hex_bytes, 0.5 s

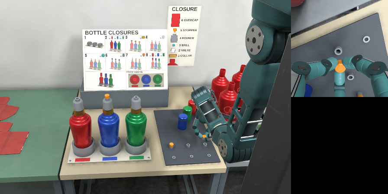R 270 777 910, -1 100 0, -73 0 -68, 10, tips 0 -12 151, 12 7 152, -12 7 152. Base. Camera 839, 1 54 84, 100 -2 0

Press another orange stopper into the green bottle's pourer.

56CAF53F281680E454B9D800800800800800800800800800800800800
